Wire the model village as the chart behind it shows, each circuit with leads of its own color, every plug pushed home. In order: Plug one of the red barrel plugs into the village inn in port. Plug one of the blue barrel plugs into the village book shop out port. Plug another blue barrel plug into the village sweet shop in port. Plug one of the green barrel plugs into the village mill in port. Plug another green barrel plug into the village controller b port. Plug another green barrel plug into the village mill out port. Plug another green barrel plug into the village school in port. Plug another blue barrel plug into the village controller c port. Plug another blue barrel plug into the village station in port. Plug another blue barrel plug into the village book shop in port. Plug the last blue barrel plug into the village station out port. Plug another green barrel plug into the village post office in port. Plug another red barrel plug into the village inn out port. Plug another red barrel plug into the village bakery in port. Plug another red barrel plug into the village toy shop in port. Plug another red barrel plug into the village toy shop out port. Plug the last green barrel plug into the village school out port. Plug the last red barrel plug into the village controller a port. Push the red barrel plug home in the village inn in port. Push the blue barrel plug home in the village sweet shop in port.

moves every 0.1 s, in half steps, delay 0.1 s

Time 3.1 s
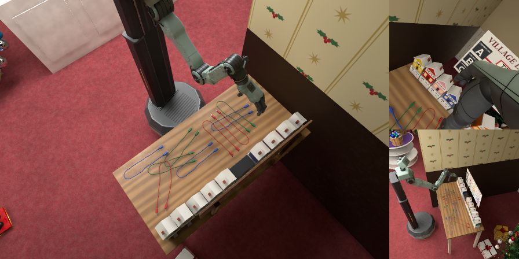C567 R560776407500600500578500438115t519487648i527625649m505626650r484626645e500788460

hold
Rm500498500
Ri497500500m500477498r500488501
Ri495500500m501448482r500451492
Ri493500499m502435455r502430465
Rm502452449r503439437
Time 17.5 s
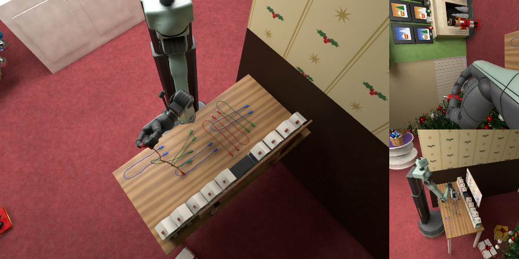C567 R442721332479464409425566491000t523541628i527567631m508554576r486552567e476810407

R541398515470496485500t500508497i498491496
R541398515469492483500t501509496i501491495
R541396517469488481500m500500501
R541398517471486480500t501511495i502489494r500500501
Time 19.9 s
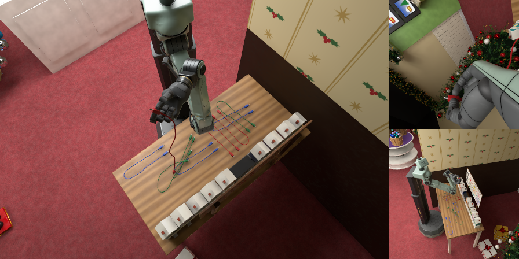C567 R463669341481431430455569444001t522541629i525567632m508555576r486552567e499772377

hold
hold
hold
hold
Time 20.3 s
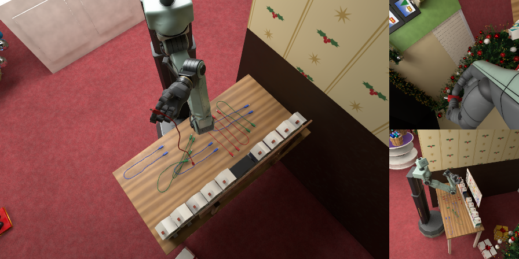C567 R463669341481431430455569444001t522541629i525567632m508555576r486552567e499772377

hold
hold
hold
hold
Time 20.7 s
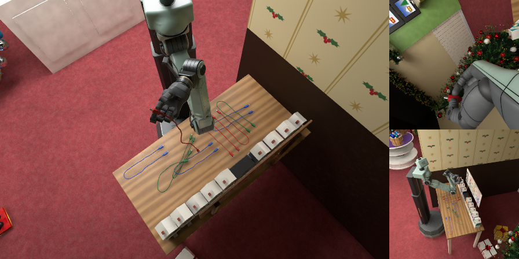C567 R463669341481431430455569444001t522541629i525567632m508555576r486552567e499772377

hold
hold
hold
hold
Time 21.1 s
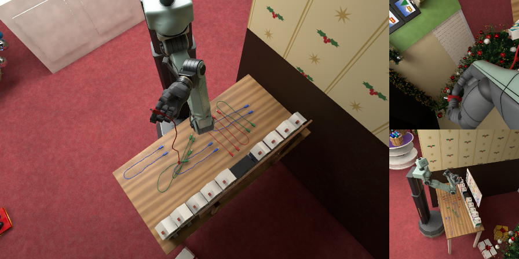C567 R463669341481431430455569444001t522541629i525567632m508555576r486552567e499772377

hold
hold
hold
hold
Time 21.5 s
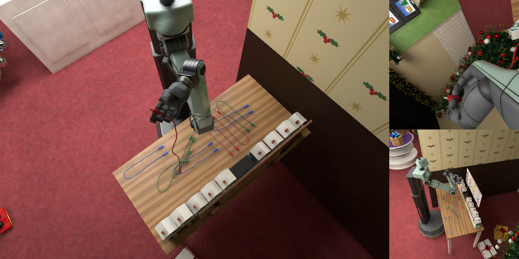C567 R463669341481431430455569444001t522541629i525567632m508555576r486552567e499772377

hold
B499500501
B491500506
B478500515
